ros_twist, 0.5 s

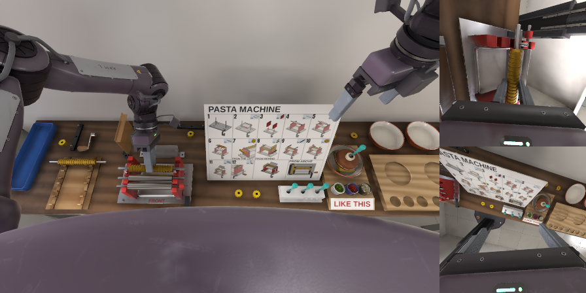R 377 -278 437, 0 0 -100, 34 -94 0, 110. L 371 221 131, -67 1 -74, -74 1 67, 23. Base. Head 0 63. Camera 120 -1 768, 45 0 -89, 0 -100 0

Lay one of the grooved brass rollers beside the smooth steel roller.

right_twist: {linear: {x: 0.000, y: 0.000, z: 0.000}, angular: {x: 0.00, y: 0.00, z: 0.00}}
right_gripper: {position: 0.110}
left_twist: {linear: {x: 0.001, y: 0.002, z: -0.020}, angular: {x: -0.01, y: 0.00, z: 0.01}}
left_gripper: {position: 0.000}
cmd_vel: {linear: {x: 0.000, y: 0.000}, angular: {z: 0.000}}
head: {pan: 0.00, tilt: 0.00}
